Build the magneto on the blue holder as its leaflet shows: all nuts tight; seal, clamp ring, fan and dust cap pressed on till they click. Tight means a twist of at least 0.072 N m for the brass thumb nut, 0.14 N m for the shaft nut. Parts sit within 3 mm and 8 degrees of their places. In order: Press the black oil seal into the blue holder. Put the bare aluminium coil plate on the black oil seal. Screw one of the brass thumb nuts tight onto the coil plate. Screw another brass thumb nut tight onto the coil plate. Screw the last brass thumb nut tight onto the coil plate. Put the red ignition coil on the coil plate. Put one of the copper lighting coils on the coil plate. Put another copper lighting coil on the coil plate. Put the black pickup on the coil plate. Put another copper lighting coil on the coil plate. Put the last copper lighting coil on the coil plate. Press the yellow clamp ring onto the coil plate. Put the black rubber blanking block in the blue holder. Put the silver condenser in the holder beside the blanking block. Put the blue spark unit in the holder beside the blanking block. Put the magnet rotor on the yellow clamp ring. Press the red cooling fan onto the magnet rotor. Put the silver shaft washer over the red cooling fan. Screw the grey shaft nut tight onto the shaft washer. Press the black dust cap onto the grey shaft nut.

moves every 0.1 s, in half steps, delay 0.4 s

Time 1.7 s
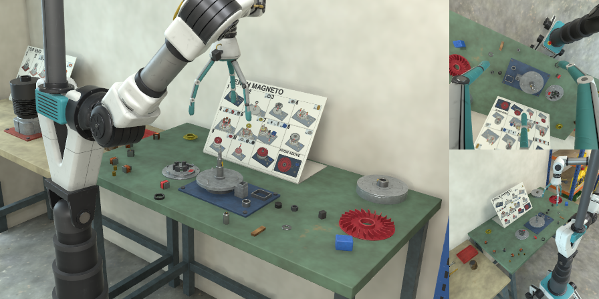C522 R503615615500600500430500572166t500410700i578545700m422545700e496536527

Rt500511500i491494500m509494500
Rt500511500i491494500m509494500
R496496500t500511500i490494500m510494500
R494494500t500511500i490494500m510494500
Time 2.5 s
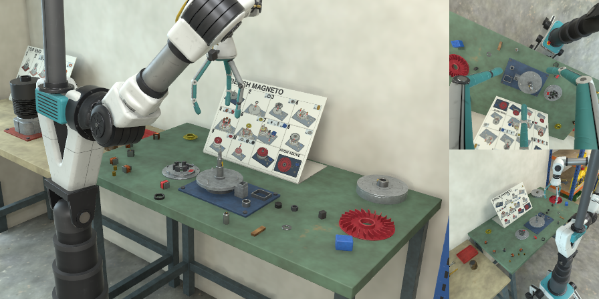C522 R501615616500600500430500572110t500440700i554531700m446531700e497536527

Rt500512500i489494500m511494500
Rt500512500i489494500m511494500
Rt500506500i490494500m510494500
Rt500506500i495497500m505497500
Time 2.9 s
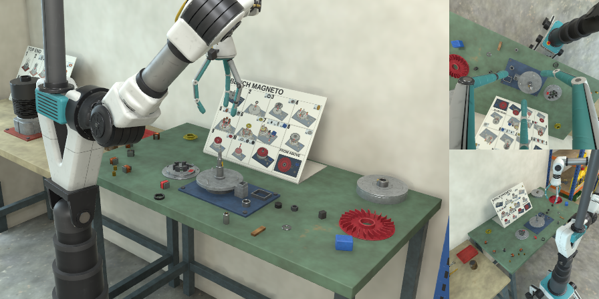C522 R501615616500600500430500572081t500454700i541524700m459523700e496536527

Rt500504499i496498499m504498499
R498498496t500513497i487493496m513493496
R503498490t500501500i499500500m501500500
R509500481502498500500i502501501m498501501
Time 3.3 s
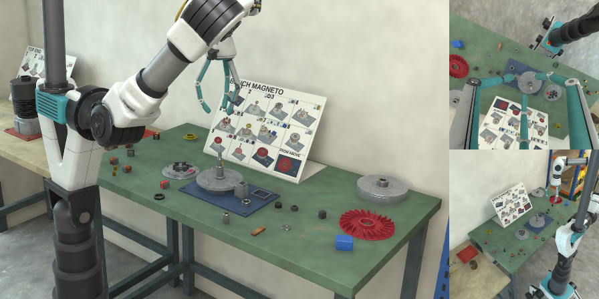C522 R501615616500600500430500572049t500468700i527515700m473515700e496536527

R516502471504496500500e503526456
R522504461506494500500t500498500e501534442
R525508453508494502500t500499500e500542434
R525512447510492505500e502554426
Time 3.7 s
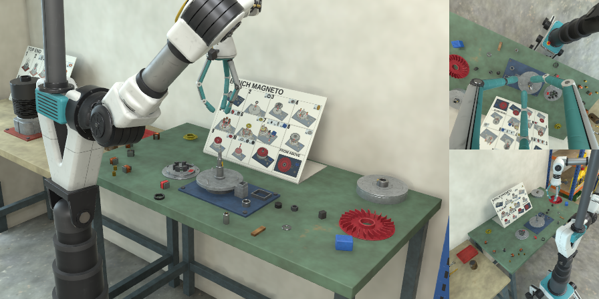C522 R501615615500600500430500572034t500476699i520512698m480512698e497537525

R523520443512488505500e505566420
R522528441512484507500e509578418
R517536443514482507500e511590419
R511544447513478509500e515602423
